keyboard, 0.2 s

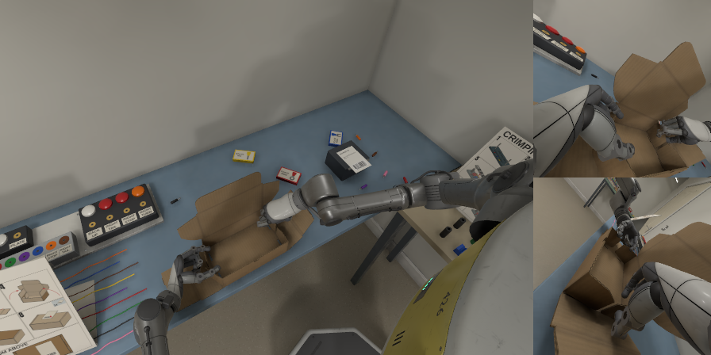R 29 880 493, -23 95 21, -93 -15 -34, 15, tips 16 29 122, 18 73 123, 7 47 80, -11 44 71. L -150 853 359, 84 25 49, 52 -5 -85, 34, tips 13 -16 134, 16 -84 135, 6 -47 81, -11 -44 71. Base. Camera 927, 1 79 61, 100 -2 0

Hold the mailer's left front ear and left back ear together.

R> d5 r28 s4 k1 e1 z3 thumb -1 -4 1 index -1 4 0 L> z5 index 0 -1 0
